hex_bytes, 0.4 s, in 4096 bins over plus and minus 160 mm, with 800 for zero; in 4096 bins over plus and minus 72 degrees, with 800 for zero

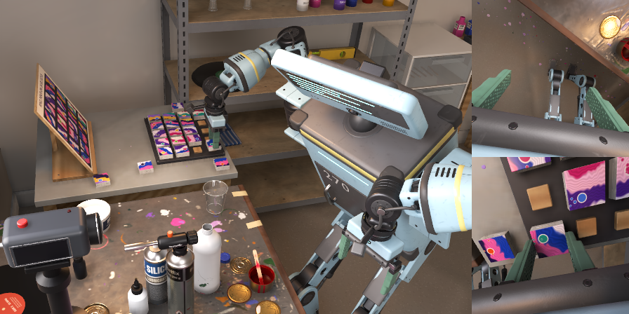R -29 978 1465, 0 100 1, -29 -1 96, 45. L 322 813 732, -1 100 1, -61 -2 79, 110. Base. Camera 1026, 3 58 81, 100 -5 0

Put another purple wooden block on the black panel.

8067FF86B800800800B30800800800800800800000800800800
